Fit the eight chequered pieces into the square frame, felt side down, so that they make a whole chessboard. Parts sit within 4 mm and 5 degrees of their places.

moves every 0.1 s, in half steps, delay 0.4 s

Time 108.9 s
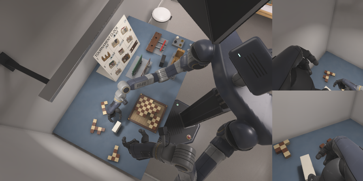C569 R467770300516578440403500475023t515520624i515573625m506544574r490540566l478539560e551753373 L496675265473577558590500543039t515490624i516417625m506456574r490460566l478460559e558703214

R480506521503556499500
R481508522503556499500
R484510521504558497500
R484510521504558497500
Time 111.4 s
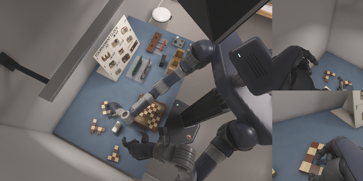C569 R451793318446583486475500597018t515524624i515570625m506544574r490540566l478539560e545747349 L496675265473577558590500543039t515490624i516417625m506456574r490460566l478460559e558703214

Rt500504500i500496500
Rt500499500i500499500
Rt501507498i501492498m500500499r500500499l501500499
Rt501515496i502485495m500500497r500500497l501500497
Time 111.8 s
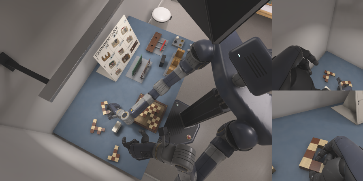C569 R451796318447583486475500597012t515528624i515566625m506544574r490540566l478539560e545747349 L496675265473577558590500543039t515490624i516417625m506456574r490460566l478460559e558703214

Rt502520494i503481493
Rm500500497r500500497l501500497
Rt502520494i503482494m500500497r500500497l500500498
R504490502m500500497l500500498
R503480504m500500497r500500497l500500498
R501472503
R502468501i503481493m500500497r500501497l500501498
R502472501
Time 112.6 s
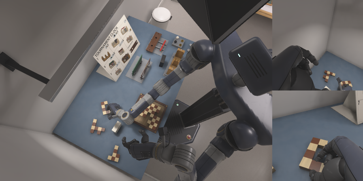C569 R451796318447583486475500597009t515530624i515563625m507544570r490540562l479540556e545747349 L496675265473577558590500543039t515490624i516417625m506456574r490460566l478460559e558703214

R501480503m500500497r500501498l500501498
hold
Rm500501498r500501498l500501498
hold
